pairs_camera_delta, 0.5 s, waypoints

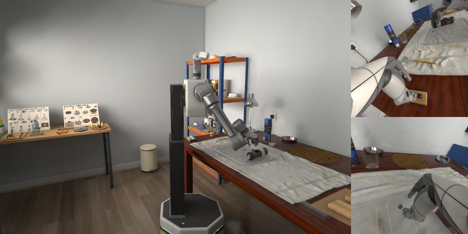R 639 230 1832, 13 86 50, 94 4 -33, 18, tips 15 26 133, 17 74 135, 7 47 80, -11 43 71. L 414 122 2371, -6 100 -4, -89 -3 45, 20, tips 14 -25 134, 17 -75 136, 7 -47 80, -11 -44 72. Base. Camera 660, -2 -98 -19

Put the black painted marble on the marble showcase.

R: position x=+0 y=+1 z=+1 rotation rx=-0.2 ry=+0.3 rz=+0.1 grip=+1 thumb thumb_x=+0 thumb_y=+0 thumb_z=+0 index index_x=-1 index_y=+0 index_z=+0 middle middle_x=+0 middle_y=+0 middle_z=+1 ring ring_x=+0 ring_y=+0 ring_z=+0 | L: position x=-14 y=+9 z=+12 rotation rx=-0.5 ry=-17.5 rz=-0.8 grip=-17 thumb thumb_x=+1 thumb_y=-13 thumb_z=-2 index index_x=+1 index_y=+16 index_z=-3 middle middle_x=+0 middle_y=+0 middle_z=-1 ring ring_x=+0 ring_y=+0 ring_z=-2 | base forward=+0 left=+0 turn_left=+0.0
